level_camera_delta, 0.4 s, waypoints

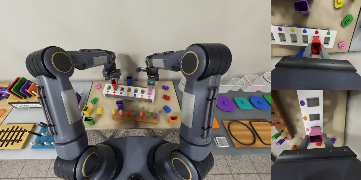R 111 596 463, 6 100 0, 14 -1 99, 49. L -156 597 499, 0 100 0, -99 0 15, 31. Base. Camera 748, 0 81 58, 100 0 0

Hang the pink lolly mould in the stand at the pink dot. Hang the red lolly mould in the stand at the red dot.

R501547500500500500490 L500548500500500500491 B500500500
